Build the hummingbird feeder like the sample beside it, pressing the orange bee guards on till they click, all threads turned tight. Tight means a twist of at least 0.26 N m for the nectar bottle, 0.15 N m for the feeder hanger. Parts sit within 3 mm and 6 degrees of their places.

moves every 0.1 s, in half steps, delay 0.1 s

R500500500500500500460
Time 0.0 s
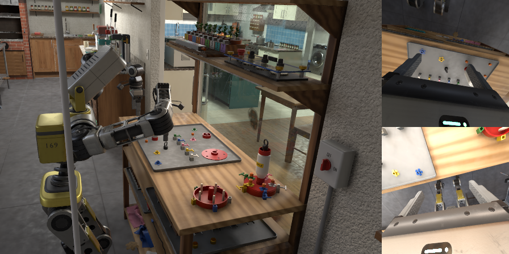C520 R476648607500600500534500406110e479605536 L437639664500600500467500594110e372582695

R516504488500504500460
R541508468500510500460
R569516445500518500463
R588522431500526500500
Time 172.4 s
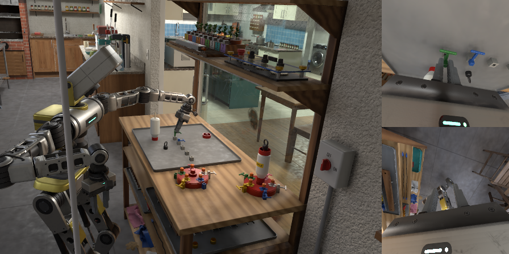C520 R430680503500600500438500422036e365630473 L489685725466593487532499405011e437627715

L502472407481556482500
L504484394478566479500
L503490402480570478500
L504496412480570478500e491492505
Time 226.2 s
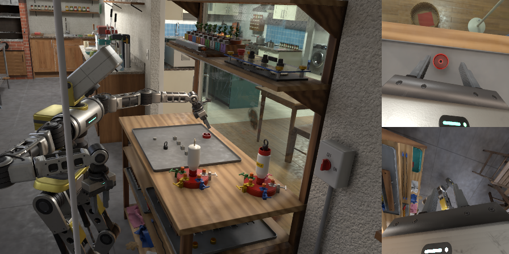C520 R430680503500600500438500422036e365630473 L538685743549586517530502404070e443634710

L505540509
L501514501499498499500
hold
hold
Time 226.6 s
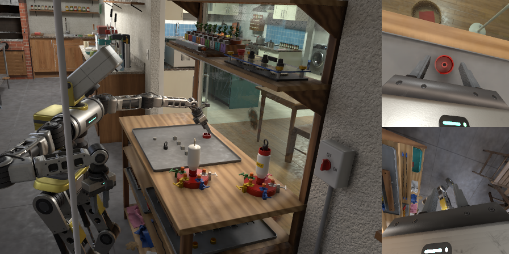C520 R430680503500600500438500422036e365630473 L539690744550585518533500406070e444636708

L500500500
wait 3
L501514499
L501528499
L501536499
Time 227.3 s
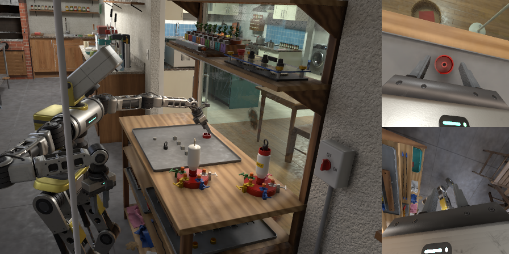C520 R430680503500600500438500422036e365630473 L539691744550585517533500406070e445637708

L501534501
L500526500
L500518500
hold
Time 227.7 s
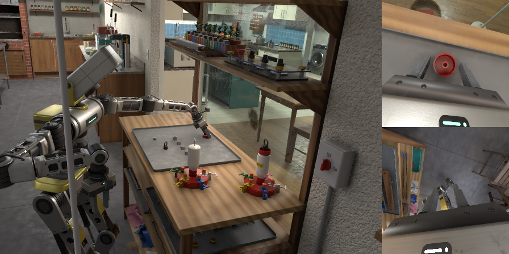C520 R430680503500600500438500422036e365630473 L539698744550585517533500406070e446640705

hold
hold
L500500500500500500472
hold
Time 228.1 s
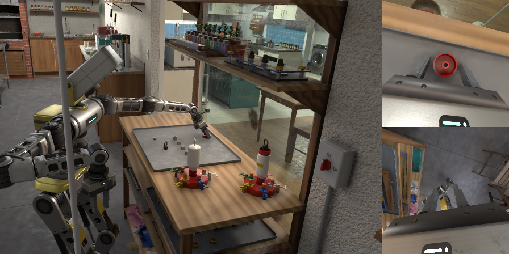C520 R430680503500600500438500422036e365630473 L539699744550585517533500406061e447640705

hold
hold
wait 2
L499468493500502500500
L497432481500508503500
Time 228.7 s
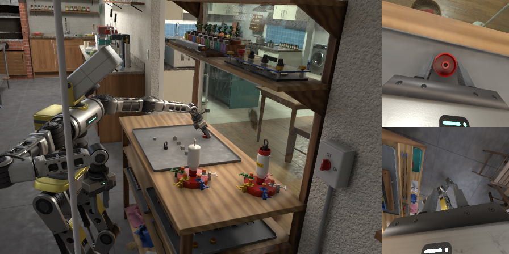C520 R430680503500600500438500422036e365630473 L539697743550585517533500405052e446639707

L489408458501514504500
L485406430500520506500
L480412410498526507500
L478422396498530507500
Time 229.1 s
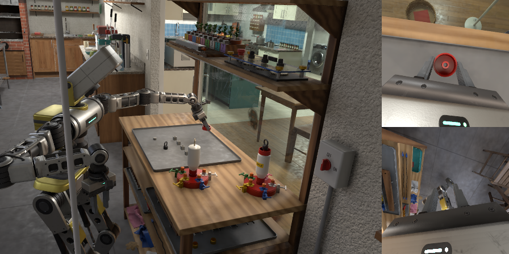C520 R430680503500600500438500422036e365630473 L536677730549587511519501402052e438630715

L476430387498532507500
L475438383498536507500
L475444380498538507500e496480501
L475448377498538504500e504476496
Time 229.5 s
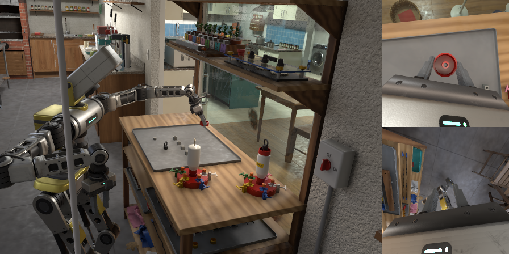C520 R430680503500600500438500422036e365629473 L531663705546589499494501400052e435626717

L475452374498540504500
L474456373497542503500
L475456371496542501500
L474460373497542500500
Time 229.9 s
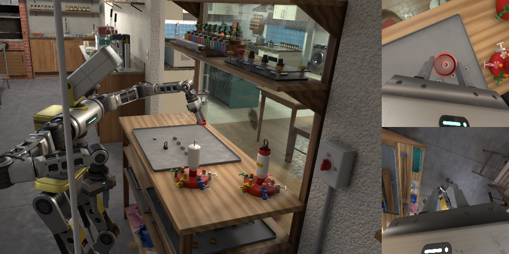C520 R430680503500600500438500422036e365630473 L525654679542589484465500406052e437623715

L474462373497540500500
L474464373496538498500
L472466371494536497500
L472468371496536496500e532480463
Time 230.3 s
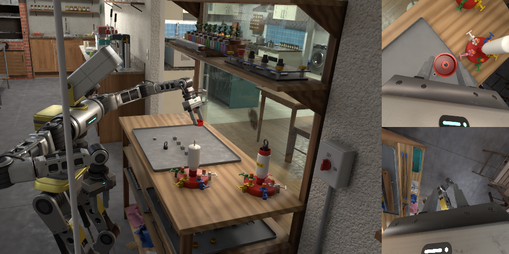C520 R430680503500600500438500422036e365630473 L519646651537588471440499420052e444620708

L472470371496534496500
L472474371495530494500
L471480373495526494500
L474486378496522496500
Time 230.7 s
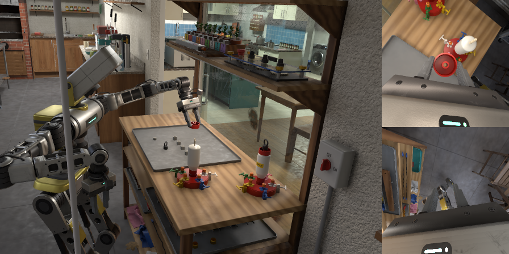C520 R430680503500600500438500422036e365630473 L512640624532586461423500436052e451617698

L481502404497516497500
L486516437497510497500
L493514471
L498504491
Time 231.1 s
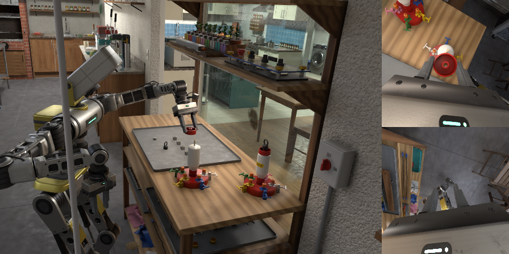C520 R430680503500600500438500422036e365630473 L509642609531585457418500443052e456617691

L500500500500502500500
L500500500
hold
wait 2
L512502484
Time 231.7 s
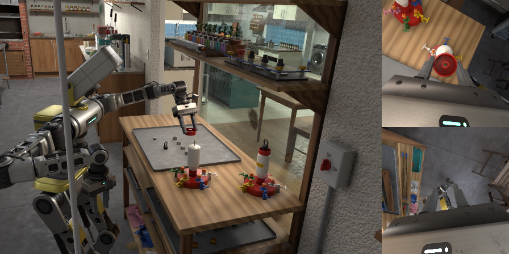C520 R430680503500600500438500422036e365630473 L509642609530585456418500443052e456617691

L523502469
L529504460
L527504465
L517504480
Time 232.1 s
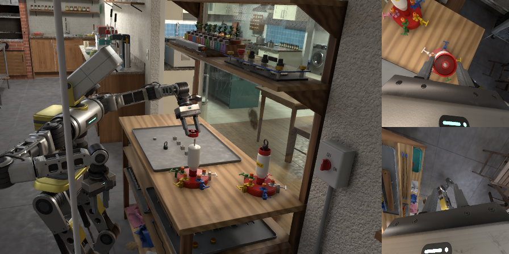C520 R430680503500600500438500422036e365630473 L513642603530585456418500443052e459616685

L506504495
L500504500
hold
hold
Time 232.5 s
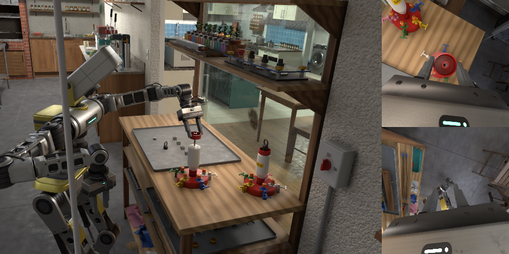C520 R430680503500600500438500422036e365630473 L515643600530585456418500443052e460617682

hold
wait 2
L501504501
L501508501
L500512500
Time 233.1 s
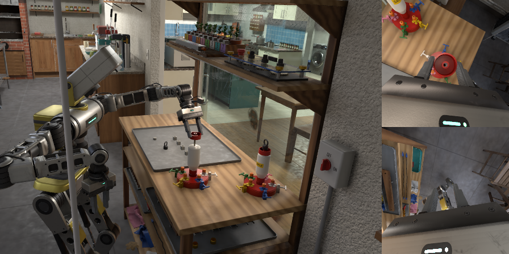C520 R430680503500600500438500422036e365630473 L515644601530585456418500443052e460617682

L499512499
L500512500
L500510500
L500510500
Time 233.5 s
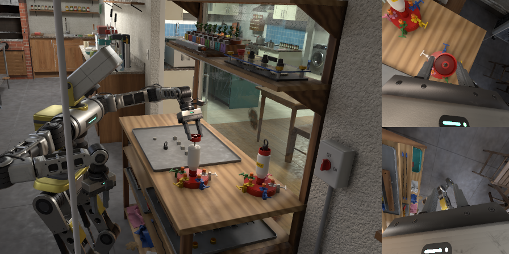C520 R430680503500600500438500422036e365630473 L515646601530585456418500443052e460618683

L500512500
L499512501
L499512501
L500512500
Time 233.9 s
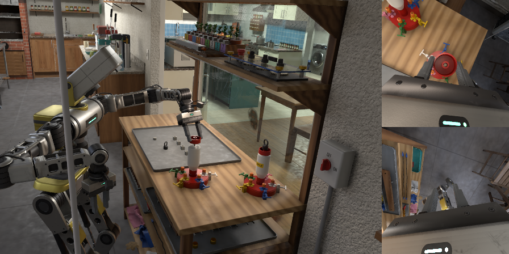C520 R430680503500600500438500422036e365630473 L515649601530585456418500443052e460619683

L501512499
L500510500
L500510500
L500512500
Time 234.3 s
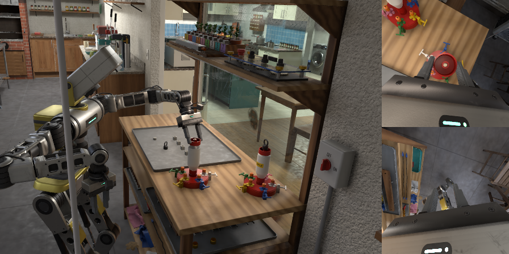C520 R430680503500600500438500422036e365630473 L515651601530585456418500443052e460620684

L500514500
L500510500
hold
hold
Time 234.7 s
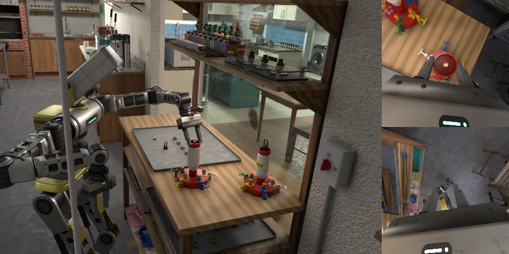C520 R430680503500600500438500422036e365630473 L515653600530585456418500443052e460622684

hold
L500500500500500500515
hold
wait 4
L497470508500498503500
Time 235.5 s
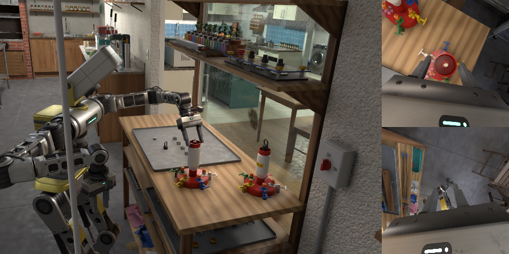C520 R430680503500600500438500422036e365630473 L515653600530585456418500443067e460622684

L490446522500492506500
L473456560498476515500e477472543
L457490598496462525478
L449512619497450532500
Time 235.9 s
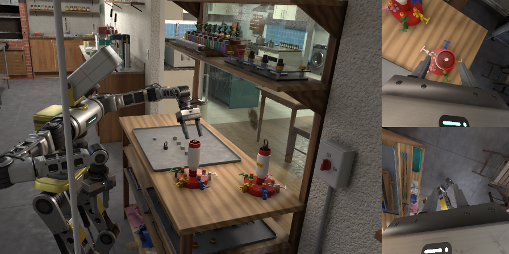C520 R430680503500600500438500422036e365630473 L511646609529587459425493434067e455617692

L447520618498442537500
L449524608500436535500
L452526602501436534500
L456528597503434533500
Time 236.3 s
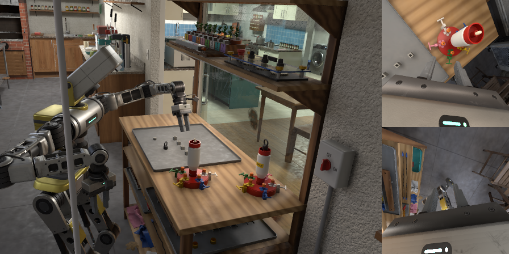C520 R430680503500600500438500422036e365630473 L502649631523592467458479412045e447619704

L458528594503434530500
L457530593504434529500
L457534593506434527500
L459536591506432524500
